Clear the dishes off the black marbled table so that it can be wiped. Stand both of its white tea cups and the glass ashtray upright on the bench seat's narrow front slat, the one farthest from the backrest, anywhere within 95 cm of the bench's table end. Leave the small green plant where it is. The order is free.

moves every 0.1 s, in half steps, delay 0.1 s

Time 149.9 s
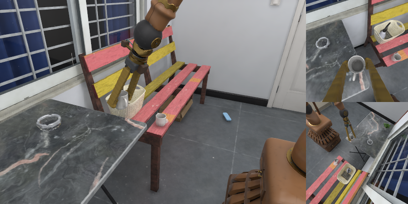C527 R471603458464588529564501577069

R554516597501518498500
R551518597504516498500
R552520596504518498500
R552522596503518499500
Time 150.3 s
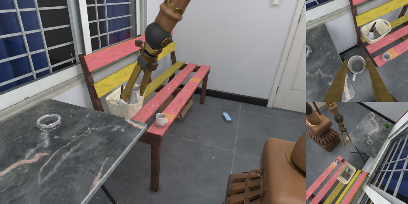C527 R483608479468589533573501568069

R551524595503518499500
R551526595503518499500
R551528595504516498500
R552530593502516497500
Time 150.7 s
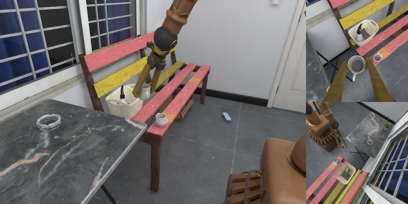C527 R495614500472589537581501559069

R552532593501518498500
R549534594503518499500
R550538592503516499500
R548540591503516499500
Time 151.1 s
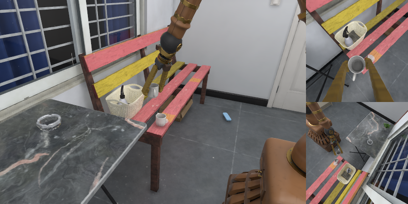C527 R506621520477589540587501549069

R547544590503516499500
R547548590504514498500
R546550587504514498500
R546554584503514499500
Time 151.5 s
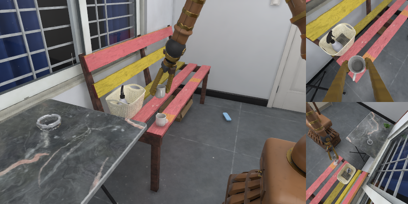C527 R516632540482589542592500539069

R543562580503512499500
R541568577503512499500
R537574572503512499500
R532582564503510499500
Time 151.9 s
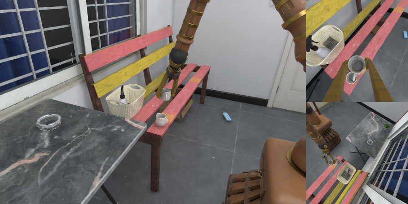C527 R526647556486589544595500531069

R527588553503510499500
R518588538502508501500
R511584526502506501500
R506574513500504500500
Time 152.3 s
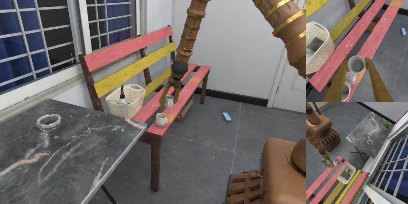C527 R531666565488589545597500525069

R503564507
R501552503
R500540500
R500524500
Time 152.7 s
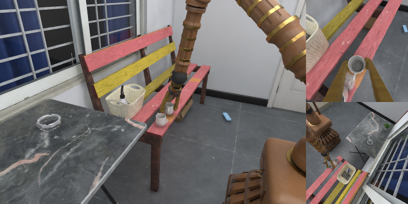C527 R531678566489589545597500524069

R500514500
hold
hold
hold
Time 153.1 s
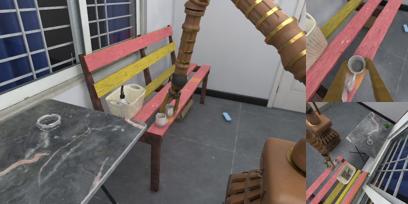C527 R531679566488588545597500524069

R500504500500500500540
R500504500500500500540
R500504500500500500540
R500504500500500500540
R500504500500500500540
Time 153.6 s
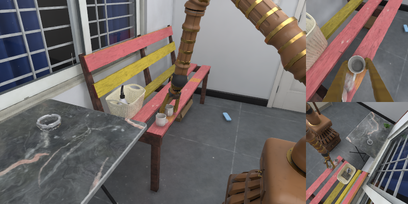C527 R531680566488588545597500524072

R500500500500500500539
R500498500
hold
hold
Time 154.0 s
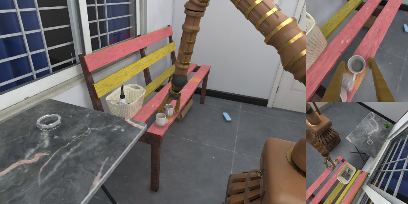C527 R531680566488588545597500524105

hold
R500492496
R502478489
R501456479
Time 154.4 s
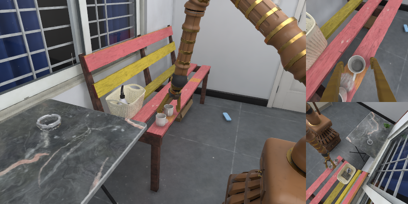C527 R531679566488588545597500524114

R503432466
R496414455500496500500
R485408450500490500500
R470412447499486502500
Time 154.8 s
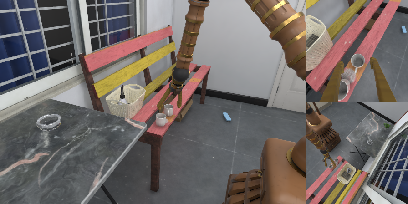C527 R531663558487588546596501527114

R458416444499482502500
R449422443497480501500
R441428440497478501500
R438434438499476502500
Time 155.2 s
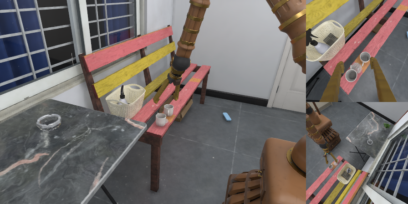C527 R521645545480588543592501540114

R433438435498476503500
R431442434496474502500
R429446433497474501500
R426448433497472501500
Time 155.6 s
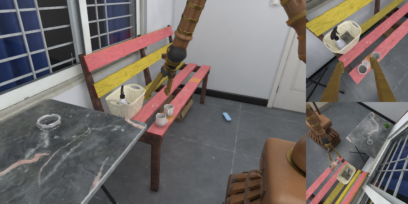C527 R506632531472588538583502556114

R423450431496472502500
R421452430496472502500
R421452430497470501500
R421454430497470501500
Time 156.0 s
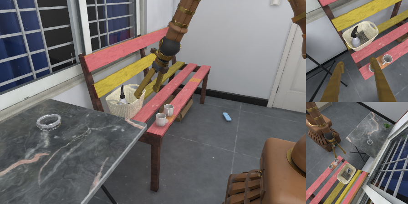C527 R491622515465588531570503572114

R418456428497470501500
R416456427497470501500
R415456426499470502500
R415458426499468502500
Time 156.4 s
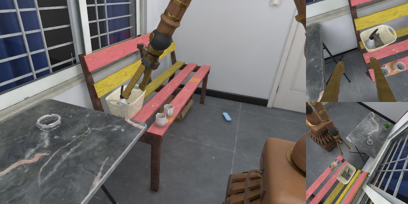C527 R474614499459588522552503585114

R416460427499468502500
R416462427499470502500
R417466425499470502500
R419468426499470502500
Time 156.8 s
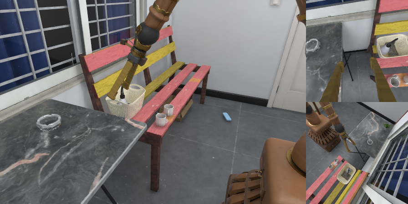C527 R457607483455588513532502595114

R417470425499472502500
R417474425498472503500
R419476426498472503500
R419478426500472504500
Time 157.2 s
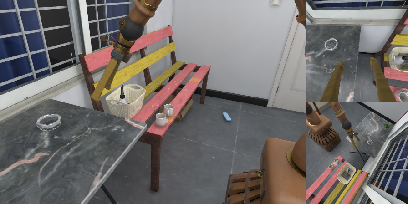C527 R439601466452588504511502599114

R416480427500474504500
R416484427500476504500
R416488427500476504500
R419496433500478504500
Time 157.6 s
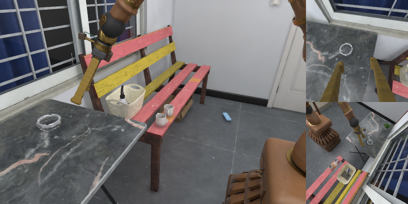C527 R422597450451587496492501600114

R428506442501482503500
R445514460501486503500
R466514478499492502500
R483512494
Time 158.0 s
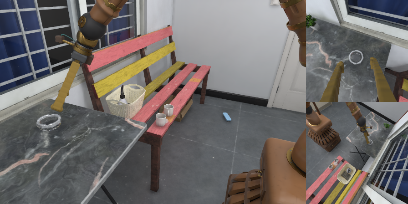C527 R408599439452587491480499598114

R492506497499498502500
hold
R500498500499500502500
hold
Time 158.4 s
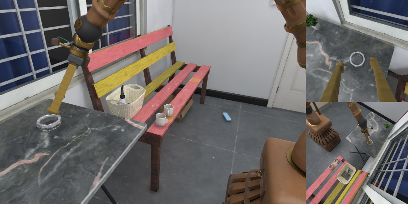C527 R406600438451587490479500598114

hold
R493510500
R485524497
R476544494
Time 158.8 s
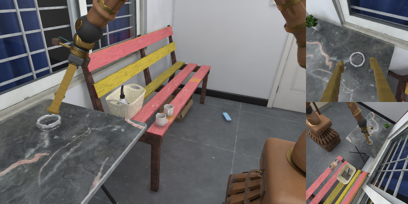C527 R405602438451587490479500598114

R467558493
R467560493
R471554493
R474542495
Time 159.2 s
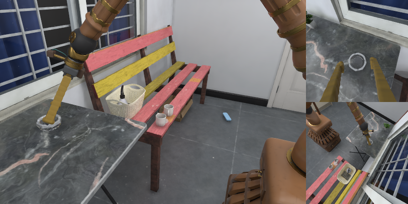C527 R399614437452587490479500598114

R481532497
R488522497
R492514497
hold
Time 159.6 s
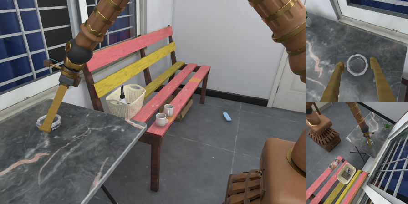C527 R395621436451587490479500598114

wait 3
R500500500500500500460
R500500500500500500460
R500498500500500500460
hold
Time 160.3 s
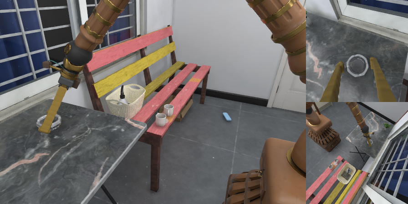C527 R395621436451587490479500598114

hold
R500500500500500500460
R500500500500500500460
R500500500500500500460
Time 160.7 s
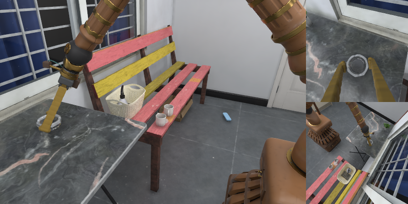C527 R395621436451587490479500598092

R500500500500500500490
R500500500500500500490
R502494501500500500490
R503482502
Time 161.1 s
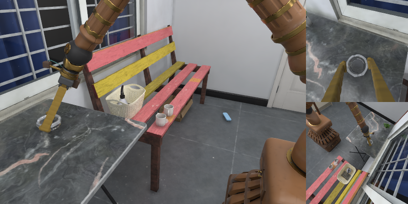C527 R395621436451587490479500598091

R508462510
R521444523
R534440536
R544448545500502500500
